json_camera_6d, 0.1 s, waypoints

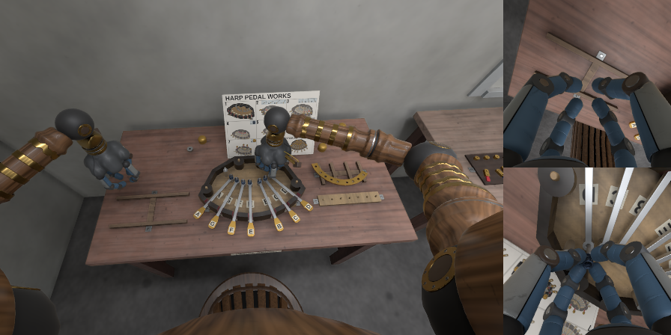R 80 2 955, 0 52 85, -100 2 0, 12, tips 0 -16 179, 21 0 177, 1 16 179, -15 0 179. L -460 36 844, 0 53 85, 22 -83 51, 27, tips 0 23 179, 23 0 179, 0 -23 178, -24 0 179. Base. Head -4 58. Camera 934, 0 -53 -85
{"right": {"position": [0.080, 0.002, 0.955], "rotation": [0.016, 0.851, -0.525, -1.000, 0.016, -0.004], "gripper": 0.012, "thumb": [0.000, -0.016, 0.179], "index": [0.021, 0.000, 0.177], "middle": [0.001, 0.016, 0.179], "ring": [-0.015, 0.000, 0.179]}, "left": {"position": [-0.460, 0.036, 0.844], "rotation": [-0.976, -0.186, 0.113, 0.218, -0.830, 0.514], "gripper": 0.027, "thumb": [0.000, 0.023, 0.179], "index": [0.023, 0.000, 0.179], "middle": [0.000, -0.023, 0.178], "ring": [-0.024, 0.000, 0.179]}, "base": [0.000, 0.000, 0.000], "head": [-0.076, 1.013]}

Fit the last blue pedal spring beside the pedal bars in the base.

{"right": {"position": [0.080, 0.007, 0.960], "rotation": [0.003, 0.852, -0.524, -1.000, 0.003, -0.001], "gripper": 0.000, "thumb": [0.001, -0.011, 0.177], "index": [0.021, 0.000, 0.177], "middle": [0.000, 0.009, 0.176], "ring": [-0.014, 0.000, 0.178]}, "left": {"position": [-0.459, 0.036, 0.843], "rotation": [-0.976, -0.187, 0.113, 0.218, -0.830, 0.514], "gripper": 0.028, "thumb": [0.000, 0.023, 0.178], "index": [0.023, 0.000, 0.178], "middle": [0.000, -0.024, 0.179], "ring": [-0.022, 0.000, 0.178]}, "base": [0.000, 0.001, 0.000], "head": [-0.081, 1.015]}
